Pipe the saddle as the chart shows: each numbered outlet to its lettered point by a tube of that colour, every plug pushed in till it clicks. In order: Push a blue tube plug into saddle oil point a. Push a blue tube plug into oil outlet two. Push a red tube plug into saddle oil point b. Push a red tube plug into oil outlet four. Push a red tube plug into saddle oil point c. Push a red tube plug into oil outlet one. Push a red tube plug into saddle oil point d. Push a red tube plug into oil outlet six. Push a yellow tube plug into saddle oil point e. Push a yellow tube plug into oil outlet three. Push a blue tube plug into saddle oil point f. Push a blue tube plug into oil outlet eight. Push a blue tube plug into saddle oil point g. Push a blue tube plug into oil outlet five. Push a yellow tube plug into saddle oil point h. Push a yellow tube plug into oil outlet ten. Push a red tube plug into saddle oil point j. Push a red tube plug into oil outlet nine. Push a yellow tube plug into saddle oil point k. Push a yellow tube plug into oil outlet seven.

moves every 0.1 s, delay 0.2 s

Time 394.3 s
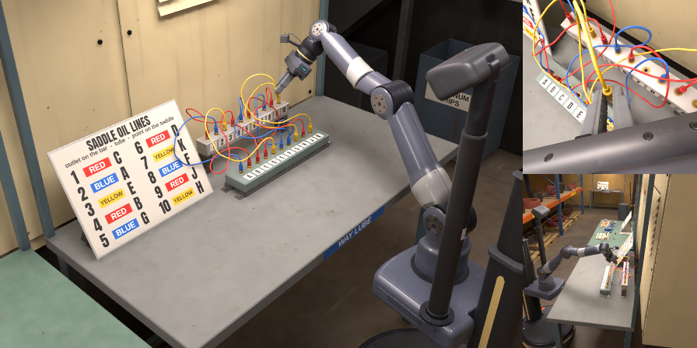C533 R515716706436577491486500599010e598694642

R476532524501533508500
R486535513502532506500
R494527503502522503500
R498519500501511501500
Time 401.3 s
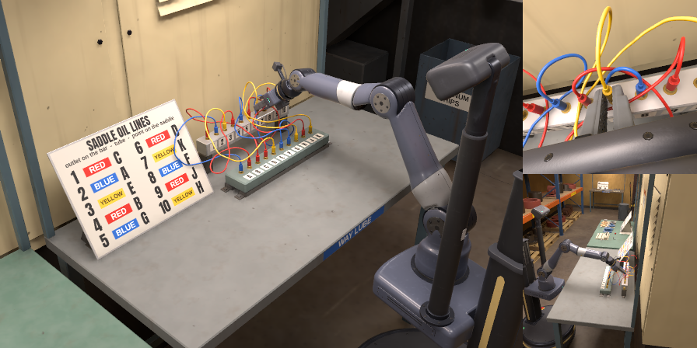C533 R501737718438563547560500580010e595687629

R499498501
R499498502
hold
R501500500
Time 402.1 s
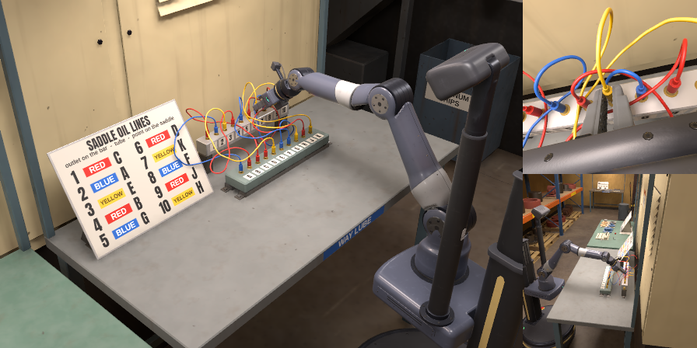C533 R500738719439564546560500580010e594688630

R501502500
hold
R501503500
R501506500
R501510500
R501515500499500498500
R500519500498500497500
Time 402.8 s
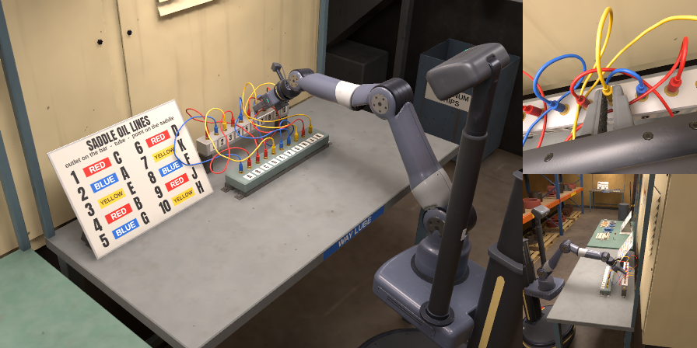C533 R500738718438564547560500580010e594687630

R500523500497500496500
R500527501496500495500
R500527501
R500523501
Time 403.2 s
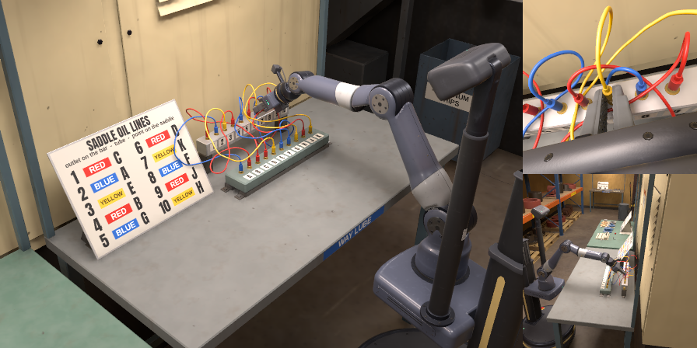C533 R500740718438563547560500580010e593688631

R500514500497500497500
R501504500498500498500
R501500500499500499500
R501497500
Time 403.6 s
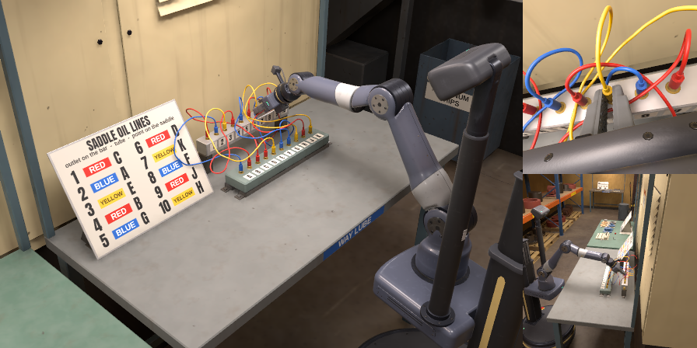C533 R500741718439563547561500580010e593688631

R501496500
R501496500500500500500
hold
hold
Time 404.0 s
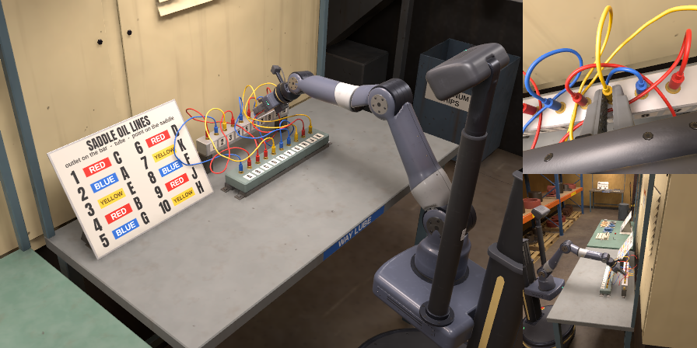C533 R500741718439564546560500580010e594688630

R501497500500500500510
R501497499500500500509
R504492497
R509484494
R517471489
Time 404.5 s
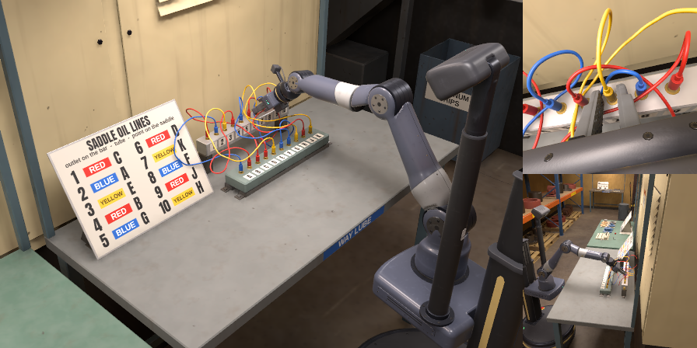C533 R501740718439564546560500580019e594688630

R523461483
R530457479498499497500
R535459478495498494540
R540463476494497492540
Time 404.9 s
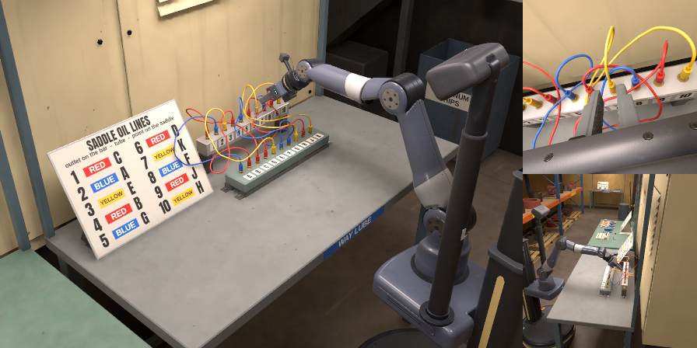C533 R508726713439565546560500580019e600681625

R543469474493497490540
R546476473492497489540
R548481473492497489540
R544486476493497490540
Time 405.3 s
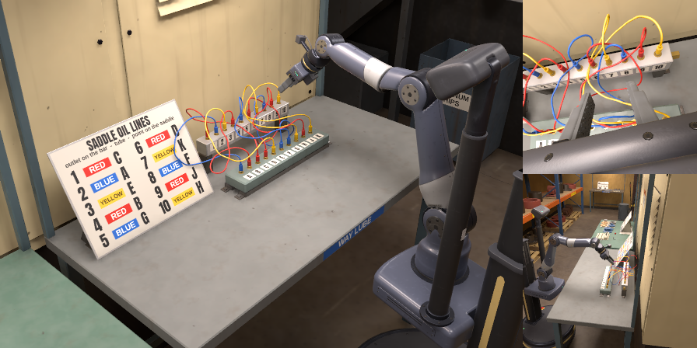C533 R526711702447576537557500582048e610674616

R537489480494497491540
R525493486496498494540
R515496492
R508498496499500499500
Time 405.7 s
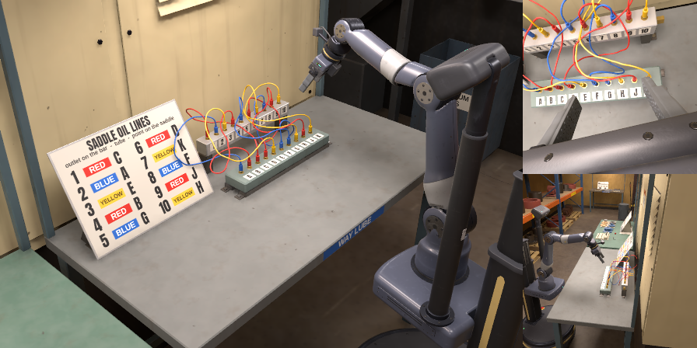C533 R543705692456585528554500584084e618670609

hold
hold
hold
hold
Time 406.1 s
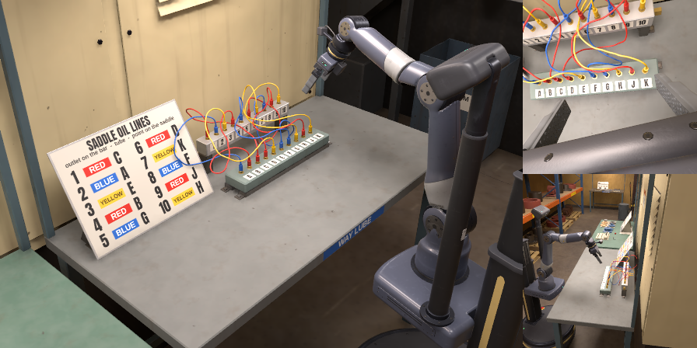C533 R546704691457586527553500585110e620670608

hold
R500500501
hold
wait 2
R501499500
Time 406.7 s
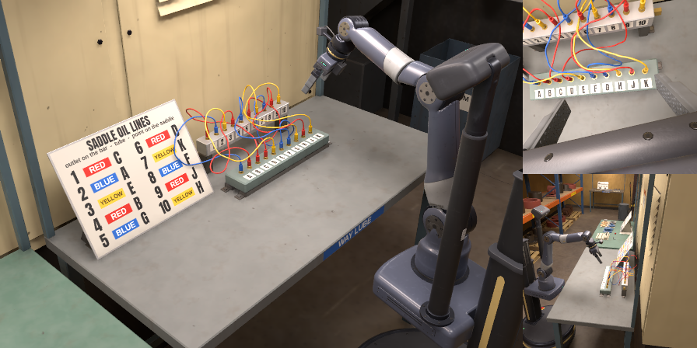C533 R546705691457587527553500585110e619670608

hold
hold
hold
hold
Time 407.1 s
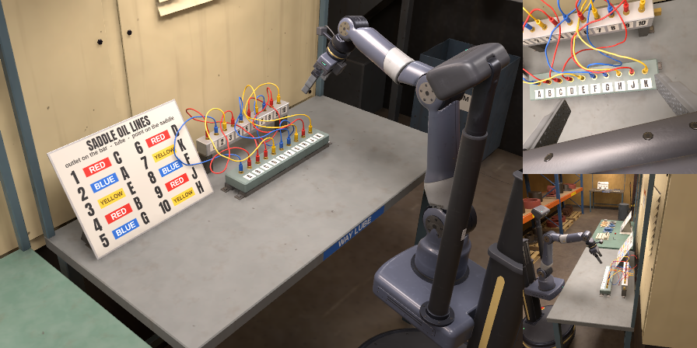C533 R546705691457586527553500585110e619670608

hold
hold
hold
hold
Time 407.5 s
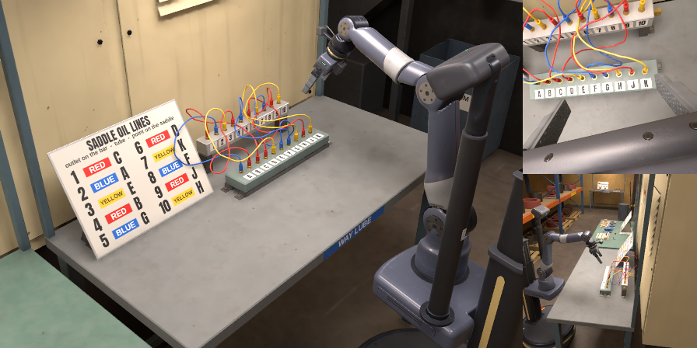C533 R546705691457586527553500585110e619670608

done
